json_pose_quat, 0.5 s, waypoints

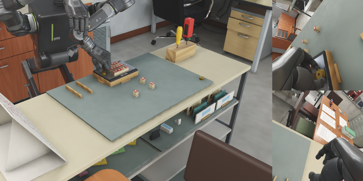R 608 -104 323, 0 0 -100, 100 1 0, 21, tips 15 22 124, 15 72 126, 6 43 74, -10 40 66, -22 39 60. L 504 48 65, -17 29 -94, -87 -50 0, 8, tips 16 -31 124, 15 -64 125, 7 -43 71, -9 -40 63, -21 -39 57. Base. Camera 1717 -582 793, -71 48 -52, 54 84 4
{"right": {"position": [0.608, -0.104, 0.323], "rotation": [0.001, -0.705, -0.709, 0.001], "gripper": 0.021, "thumb": [0.015, 0.022, 0.124], "index": [0.015, 0.072, 0.126], "middle": [0.006, 0.043, 0.074], "ring": [-0.010, 0.040, 0.066], "little": [-0.022, 0.039, 0.060]}, "left": {"position": [0.504, 0.048, 0.065], "rotation": [0.086, -0.853, 0.493, 0.151], "gripper": 0.008, "thumb": [0.016, -0.031, 0.124], "index": [0.015, -0.064, 0.125], "middle": [0.007, -0.043, 0.071], "ring": [-0.009, -0.040, 0.063], "little": [-0.021, -0.039, 0.057]}, "base": [0.000, 0.000, 0.000]}

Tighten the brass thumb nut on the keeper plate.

{"right": {"position": [0.608, -0.103, 0.323], "rotation": [0.001, -0.705, -0.709, 0.002], "gripper": 0.022, "thumb": [0.015, 0.021, 0.124], "middle": [0.006, 0.044, 0.074], "little": [-0.021, 0.039, 0.060]}, "left": {"position": [0.503, 0.048, 0.065], "rotation": [0.152, -0.452, 0.875, 0.080], "gripper": 0.000, "thumb": [0.017, -0.049, 0.118], "index": [0.018, -0.047, 0.119], "middle": [0.007, -0.044, 0.066], "ring": [-0.010, -0.040, 0.059], "little": [-0.021, -0.040, 0.054]}}
